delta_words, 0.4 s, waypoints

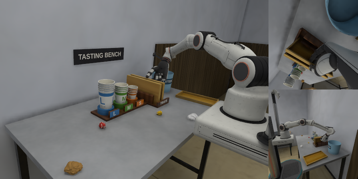R 117 320 1241, -65 11 -75, 10 99 6, 7, tips 21 54 175, 34 82 178, 9 83 176, -14 61 79, -31 59 72. Base. Camera 1271, 2 31 95, 100 -7 0

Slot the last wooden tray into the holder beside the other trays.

R right 0 tipaway 0 open 18t500491501i500508500m500508502r500496511l501497509 B500500500
